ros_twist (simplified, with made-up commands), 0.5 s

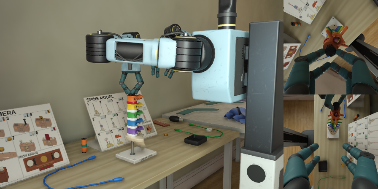R 424 -106 371, 0 39 -92, 100 0 0, 57, tips 19 -37 131, 19 37 131, -19 37 131, -19 -37 131. L 436 93 308, -5 7 -100, -79 -61 0, 23, tips 18 19 131, 19 -20 131, -19 -7 126, -19 7 126. Base. Camera -386 934 466, 66 -73 -15, -74 -67 -1

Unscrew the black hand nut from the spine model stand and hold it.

right_twist: {linear: {x: 0.000, y: 0.000, z: 0.000}, angular: {x: 0.00, y: 0.00, z: 0.00}}
right_gripper: {position: 0.058}
right_thumb: {thumb_x: 0.000, thumb_y: 0.000, thumb_z: 0.000}
right_index: {index_x: 0.000, index_y: 0.000, index_z: 0.000}
right_middle: {middle_x: 0.000, middle_y: 0.000, middle_z: 0.000}
right_ring: {ring_x: 0.000, ring_y: 0.000, ring_z: 0.000}
left_twist: {linear: {x: -0.007, y: -0.037, z: -0.001}, angular: {x: 0.01, y: -0.01, z: 2.12}}
left_gripper: {position: 0.008}
left_thumb: {thumb_x: 0.000, thumb_y: 0.000, thumb_z: 0.000}
left_index: {index_x: 0.000, index_y: 0.000, index_z: 0.000}
left_middle: {middle_x: 0.000, middle_y: 0.000, middle_z: 0.000}
left_ring: {ring_x: 0.000, ring_y: 0.000, ring_z: 0.000}
cmd_vel: {linear: {x: 0.000, y: 0.000}, angular: {z: 0.000}}
